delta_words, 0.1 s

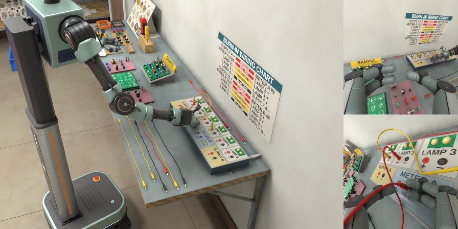R 97 1117 1520, 15 58 80, 67 54 -51, 18, tips 0 -19 130, 12 17 131, -12 17 131. L -295 874 1846, 94 33 -1, -1 0 -100, 18, tips 0 18 130, 12 -17 130, -12 -17 130. Base. Camera 1197, 0 59 81, 100 0 0

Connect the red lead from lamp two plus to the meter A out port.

R left 1 up 2 near 4 open 1t500500500i500500500 L right 0 open 1t500501499i500500500m500500500 B500500500
